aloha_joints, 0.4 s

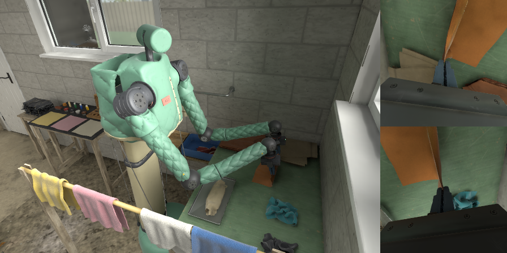R joints 25 -5 -39 85 3 -97 -51, 752 147 929, 24 0 -97, 97 0 24, 3. L joints 13 10 5 97 10 -97 -93, 763 375 922, 24 0 -97, -97 0 -24, 3. Torso joints 943. Base. Camera 765 -1029 1974, -37 77 -53, 92 40 -6
[0.231, 0.174, 0.079, 1.699, 0.177, -1.695, -1.629, 0.03, 0.438, -0.089, -0.677, 1.489, 0.053, -1.693, -0.885, 0.02, 0.943, 0.000, 0.000, 0.000]

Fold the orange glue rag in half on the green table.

[0.301, 0.178, 0.061, 1.576, 0.166, -1.665, -1.629, 0.03, 0.487, -0.110, -0.660, 1.389, 0.074, -1.661, -0.901, 0.03, 0.944, 0.000, 0.000, 0.000]
